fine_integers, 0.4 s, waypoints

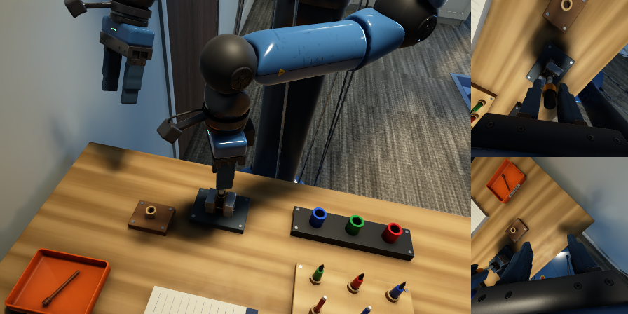R 321 -239 195, 42 -4 -91, -36 -92 -12, 58. L 361 -5 120, 0 0 -100, -80 -60 0, 29. Base. Camera 721 149 580, -65 -24 -73, -40 91 6
32057,-23875,19454,-29665,6003,-6699,5846,36082,-492,11972,28025,-14106,-9,2885,0,0,0

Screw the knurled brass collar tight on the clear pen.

32062,-23878,19447,-29665,6003,-6697,5846,36063,-493,12036,28020,-14116,-11,113,-7,5,0
